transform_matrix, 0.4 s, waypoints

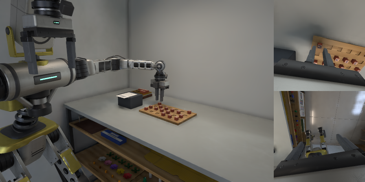R 313 -135 336, 0 0 -100, 0 -100 0, 110. L 347 593 53, 0 0 -100, 95 -32 0, 25. Base. Camera 724 -477 396, -43 87 -25, 89 45 0
right matrix: 1.000 0.000 0.001 0.313 0.000 -1.000 0.002 -0.135 0.001 -0.002 -1.000 0.336; gripper: 0.110
left matrix: 0.320 0.948 0.003 0.347 0.948 -0.320 -0.001 0.593 0.000 0.003 -1.000 0.053; gripper: 0.025
base: 0.000 0.000 0.000

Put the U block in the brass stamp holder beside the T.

left matrix: 0.319 0.948 0.003 0.347 0.948 -0.319 -0.003 0.594 -0.001 0.004 -1.000 0.031
